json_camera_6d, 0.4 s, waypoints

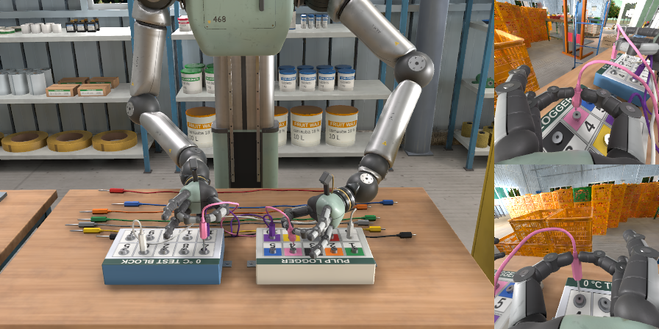R -97 122 1081, 16 42 -90, -99 8 -14, 6, tips 0 -14 129, 23 77 145, 0 10 131, -23 77 145. L 95 147 1102, -79 39 -48, -59 -26 76, 7, tips 0 15 128, 23 -77 146, 0 -10 131, -23 -76 146. Base. Camera 671, -2 -92 -38
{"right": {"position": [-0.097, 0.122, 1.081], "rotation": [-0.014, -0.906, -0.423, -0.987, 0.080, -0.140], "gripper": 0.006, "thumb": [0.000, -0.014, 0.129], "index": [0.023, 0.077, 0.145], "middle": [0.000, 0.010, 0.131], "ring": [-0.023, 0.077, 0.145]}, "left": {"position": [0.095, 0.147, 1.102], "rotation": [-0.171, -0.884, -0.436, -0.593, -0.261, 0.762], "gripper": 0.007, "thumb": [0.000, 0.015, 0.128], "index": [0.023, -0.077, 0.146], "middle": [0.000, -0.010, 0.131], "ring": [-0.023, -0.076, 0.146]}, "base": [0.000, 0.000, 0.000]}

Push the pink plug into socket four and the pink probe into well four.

{"right": {"position": [-0.096, 0.131, 1.084], "rotation": [-0.014, -0.903, -0.430, -0.987, 0.082, -0.140], "gripper": 0.000, "thumb": [0.000, -0.003, 0.122], "index": [0.023, 0.077, 0.145], "middle": [0.000, -0.009, 0.118], "ring": [-0.023, 0.077, 0.145]}, "left": {"position": [0.097, 0.154, 1.108], "rotation": [-0.176, -0.880, -0.440, -0.592, -0.263, 0.762], "gripper": 0.000, "thumb": [0.000, 0.006, 0.122], "index": [0.023, -0.077, 0.145], "middle": [0.000, 0.006, 0.120], "ring": [-0.023, -0.077, 0.145]}, "base": [0.000, 0.000, 0.000]}
